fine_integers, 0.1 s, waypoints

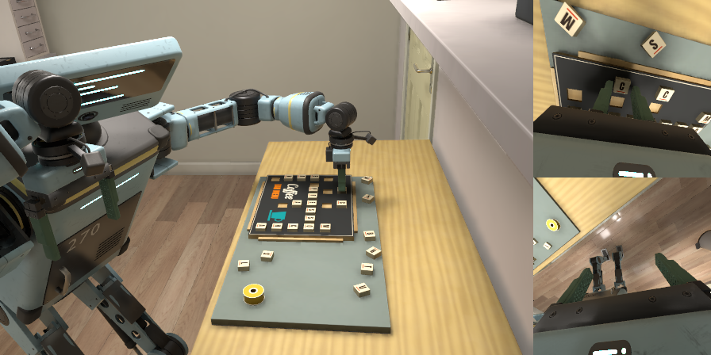R 367 -227 1136, 0 0 -100, 0 -100 0, 110. L 491 565 857, 2 -3 -100, 34 -94 3, 33. Base. Camera 929 -628 1505, -45 78 -44, 88 47 -7
36728,-22712,113571,-31415,8,-9,11000,49082,56540,85659,30664,5337,186,3276,0,0,0

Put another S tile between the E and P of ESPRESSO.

36735,-22723,113564,-31414,7,-8,11000,50437,56470,86759,30919,3999,268,3576,3,-25,10
